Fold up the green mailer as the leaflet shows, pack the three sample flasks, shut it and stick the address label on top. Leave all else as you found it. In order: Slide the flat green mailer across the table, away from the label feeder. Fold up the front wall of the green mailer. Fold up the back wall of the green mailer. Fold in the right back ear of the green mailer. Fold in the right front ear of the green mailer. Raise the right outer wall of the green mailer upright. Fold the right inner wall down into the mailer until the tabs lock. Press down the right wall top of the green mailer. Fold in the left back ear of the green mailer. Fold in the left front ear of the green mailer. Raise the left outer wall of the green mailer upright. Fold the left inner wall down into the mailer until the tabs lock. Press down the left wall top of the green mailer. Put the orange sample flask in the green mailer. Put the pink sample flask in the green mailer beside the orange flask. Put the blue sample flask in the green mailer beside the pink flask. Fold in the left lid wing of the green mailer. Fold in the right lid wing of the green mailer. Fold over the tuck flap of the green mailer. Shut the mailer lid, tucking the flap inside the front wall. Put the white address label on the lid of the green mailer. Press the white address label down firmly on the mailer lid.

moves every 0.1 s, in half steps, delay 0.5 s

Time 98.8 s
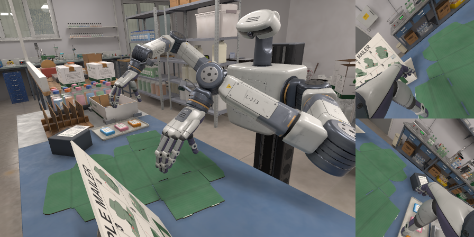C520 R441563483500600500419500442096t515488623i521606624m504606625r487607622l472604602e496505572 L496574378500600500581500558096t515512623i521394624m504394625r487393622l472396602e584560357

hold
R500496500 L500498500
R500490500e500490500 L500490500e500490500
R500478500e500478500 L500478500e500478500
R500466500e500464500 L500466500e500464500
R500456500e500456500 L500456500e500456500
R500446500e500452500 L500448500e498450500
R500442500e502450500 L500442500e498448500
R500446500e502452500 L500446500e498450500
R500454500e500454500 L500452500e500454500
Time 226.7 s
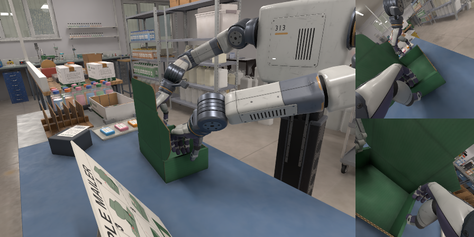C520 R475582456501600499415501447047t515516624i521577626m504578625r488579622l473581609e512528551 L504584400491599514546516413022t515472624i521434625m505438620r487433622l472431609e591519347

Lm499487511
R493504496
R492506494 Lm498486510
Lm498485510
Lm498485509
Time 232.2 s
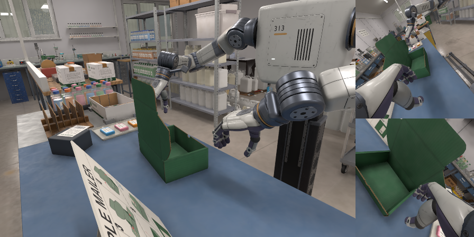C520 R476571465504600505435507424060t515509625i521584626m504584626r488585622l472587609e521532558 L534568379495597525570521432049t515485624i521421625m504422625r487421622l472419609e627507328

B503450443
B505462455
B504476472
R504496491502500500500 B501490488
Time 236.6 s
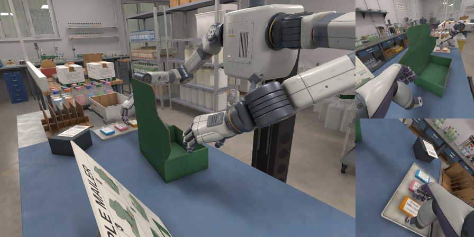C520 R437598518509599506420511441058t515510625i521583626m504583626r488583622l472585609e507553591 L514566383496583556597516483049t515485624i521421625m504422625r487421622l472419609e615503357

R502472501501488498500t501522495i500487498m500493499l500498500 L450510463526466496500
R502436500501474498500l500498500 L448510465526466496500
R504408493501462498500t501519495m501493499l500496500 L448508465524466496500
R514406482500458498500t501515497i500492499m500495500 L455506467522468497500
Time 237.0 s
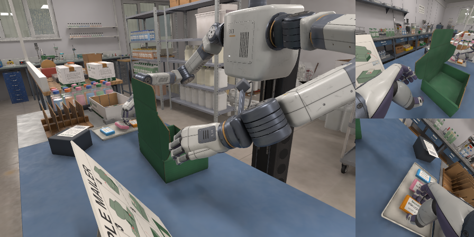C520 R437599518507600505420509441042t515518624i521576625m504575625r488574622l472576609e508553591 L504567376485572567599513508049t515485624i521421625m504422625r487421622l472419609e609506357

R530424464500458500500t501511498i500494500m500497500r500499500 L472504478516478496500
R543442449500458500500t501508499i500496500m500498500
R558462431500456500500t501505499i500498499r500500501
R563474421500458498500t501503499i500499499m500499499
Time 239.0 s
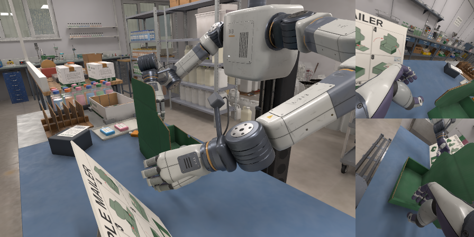C520 R478573459497599511529511405036t515521624i521572626m504573625r487573622l472575609e486552549 L487569364460553575588500547049t515485624i521421625m504422625r487421622l472419609e600511357

hold
R500500500
hold
R502486508500502500500t500488500i500512500m500512500r500512500l500512500
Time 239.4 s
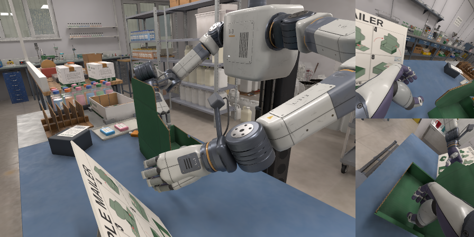C520 R481581444495599510546511412036t515521624i521572626m504573625r487573622l472575609e486552535 L487569364460553575588500547049t515485624i521421625m504422625r487421622l472419609e600511357

R505458521500506500500
R499444548498512500500
R487454575498522499500
R470472600498530499500
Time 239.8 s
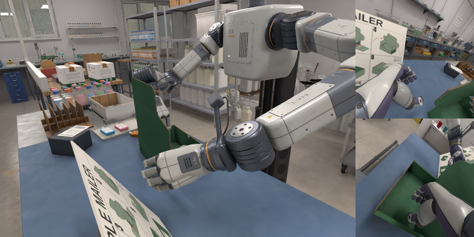C520 R480583444495599510547511412036t515521624i521572626m504573625r487573622l472575609e487553535 L487569364460553575588500547049t515485624i521421625m504422625r487421622l472419609e600511357

R462484608498534499500
R450492602496536499500
R438500593498536499500
R423508582498536499500
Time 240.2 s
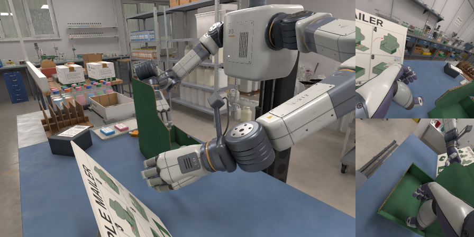C520 R481577447495599510543511411058t515510624i521584626m504584625r487584622l472587609e486552538 L487569364460553575588500547049t515485624i521421625m504422625r487421622l472419609e600511357

R412516570498536500500e518496557
R413532558498536500500 Le496496499
R423548547498536500500
R446562533498534500500
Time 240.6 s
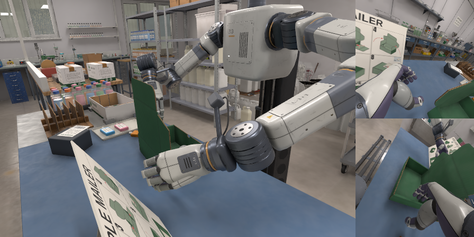C520 R474572467498600508523508403060t515509624i521584626m504584625r487585622l472587609e487552559 L487569365460553575588500547049t515485624i521421625m504422625r487421622l472419609e600511357

R473570517498528500500
R493558504498520500500
R502532500
hold
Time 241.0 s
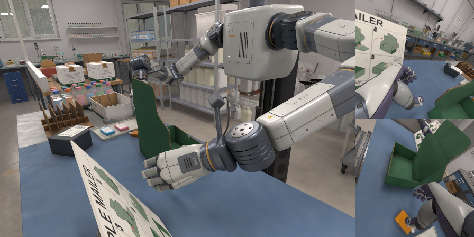C520 R458575481500600506499506400060t515509624i521584626m504584625r487585622l472587609e491551571 L487569364460553575588500547049t515485624i521421625m504422625r487421622l472419609e600511357

hold
hold
R499526502500504500500
R498554507500508500500
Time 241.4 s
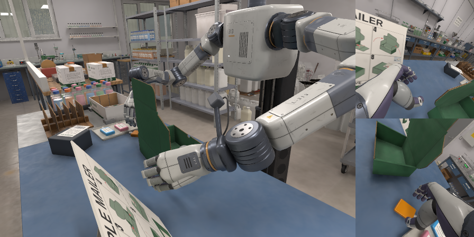C520 R451588486501600505479505402060t515509624i521584626m504584625r487585622l472587609e496554575 L487569364460553575588500547049t515485624i521421625m504422625r487421622l472419609e599510357

R499566506500508500500
R501554504500506500500t500508500i500495500m500494500r500494500l500493500
R500532500t500512500i500489500m500488500r500488500l500488500
R500518500t500506500i500489500l500494500
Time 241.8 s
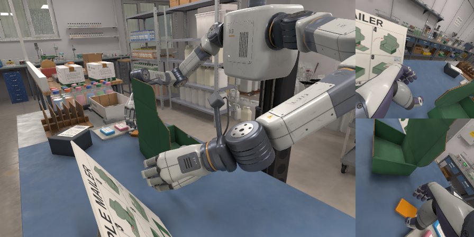C520 R451589486501600504478504403060t515509624i521584626m504584625r487585622l472587609e497555575 L487569364460553575588500547049t515485624i521421625m504422625r487421622l472419609e599510357

Rt500503500i500495500m500495500r500495500l500495500
Rt500504500m500500499l500496500
Rt501514498i499496499m500499499r500499500
R500496502500498500500t502523496i499491498m500496499r500498499
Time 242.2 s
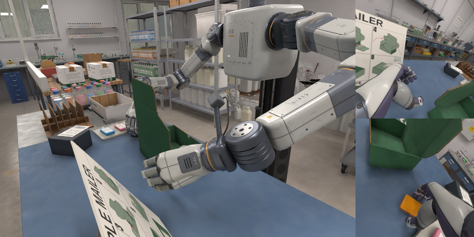C520 R451600487502600504473505404053t515513624i521581626m504581625r487581622l472582609e500558576 L487569364460553575588500547049t515485624i521421625m504422625r487421622l472419609e599510357

R500466500500490500500t502523495i500490498r500497499
R501432498502482500500t501523495i500487498m500492499l500498500
R506402492502472501500t500521495i500486497l500497500
R521396487502468501500t500520495
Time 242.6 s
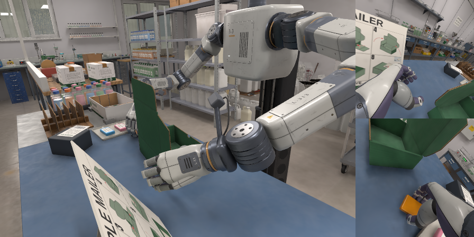C520 R451601487501600504473505404043t515517624i521575626m504575625r487574622l472574609e501558575 L487569364460553575588500547049t515485624i521421625m504422625r487421622l472419609e599510357

R543406471502464500500t500519496i500488498m501494499
R566428458504464499500t500518496i500490498r501498500
R581450442504464499500t499517497
R585466433504466499500t499516497m500495499
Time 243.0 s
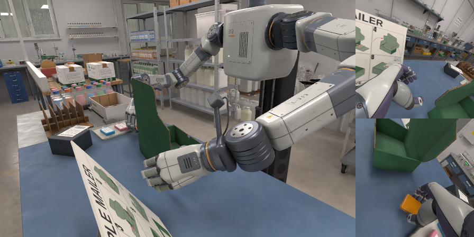C520 R451593487501600505481505402041t516520624i521575626m504575625r487575622l472572609e498556576 L487569364460553575588500547049t515485624i521421625m504422625r487421622l472419609e599510357

R578480420502466500500t499515497i499491499
R569490411502466500500
R554502401502468500500t500514498i500492499
R541510396504468499500
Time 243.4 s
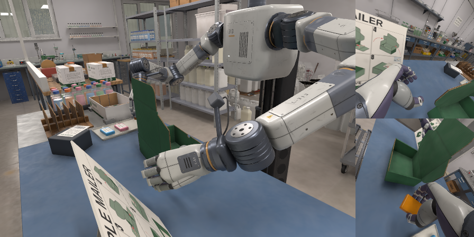C520 R461576481499600507505507400041t516519624i521575625m504575626r488575622l472571609e491551572 L487569364460553575588500547049t515485624i521421625m504422625r487421622l472419609e599510357

R529520397502470500500t500513498i500493499m500496499
R521528409502474500500t500513498
R512542438500484500500t500512498
R503548468i500494499r500498500
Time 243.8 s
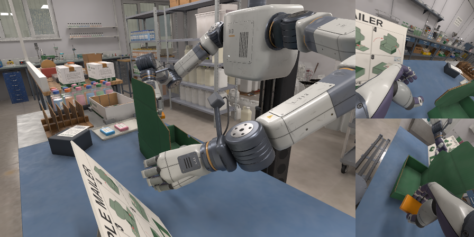C520 R475573465497600508527509404041t515519624i521575626m504575626r488575622l472571609e487552559 L487569364460553575588500547049t515485624i521421625m504422625r487421622l472419609e599510357

R496536493499498502500
R498516499t500511498
hold
hold
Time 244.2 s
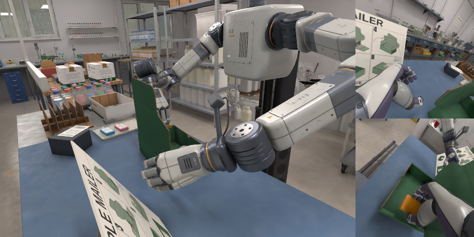C520 R481577446496599510545511411042t515518625i521575626m504575626r488575622l472571609e486551538 L487569364460553575588500547049t515485624i521421625m504422625r487421622l472419609e599510357

Rt500513498
Rt500514498i500493499
R498504500
R494526499
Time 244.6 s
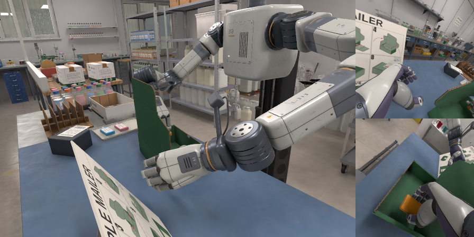C520 R480583444495599510547511412042t515518624i521575626m504575626r488575622l472571609e487553535 L487569365460553575588500547049t515485624i521421625m504422625r487421622l472419609e599510357

R491552496
R489568496
R491566496500498500500
R493558498
R498546499t500509498i500495499m500497499
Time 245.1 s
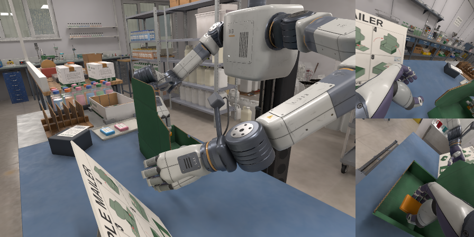C520 R480583444495599509547511412042t515518624i521575626m504575626r488575622l472571609e487553535 L487569364460553575588500547049t515485624i521421625m504422625r487421622l472419609e599510357

R500526500t500503500i500498500m500499500r500499500
Rt500499500i500501500m500501500r500501500l500501500
Rt500497500i500504500m500504500r500504500l500504500
Rt500497500i500505500m500505500r500505500l500505500
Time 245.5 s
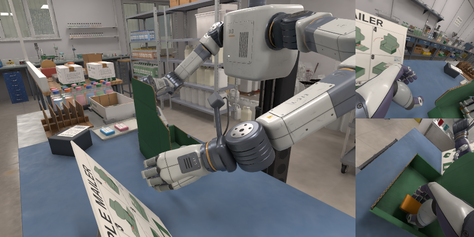C520 R478594443495599510547511412042t515518624i522575626m504575626r488575622l472571609e490555535 L487569364460553575588500547049t515485624i521421625m504422625r487421622l472419609e599510357

Rt500497500r500504500
hold
Ri500503500
Ri500503500
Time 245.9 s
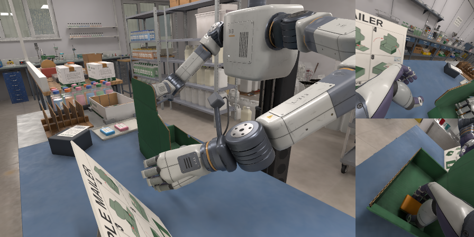C520 R478600443495599509547511413044t515516625i522575626m504575625r488575622l472571609e491557535 L487569364460553575588500547049t515485624i521421625m504422625r487421622l472419609e599510357

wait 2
R502466500i500502500
R503428503
R508394508500502500500i499500500r500501500l500505500
R511392520500506500500t500496500i500504500m500505500r500506500l500510500
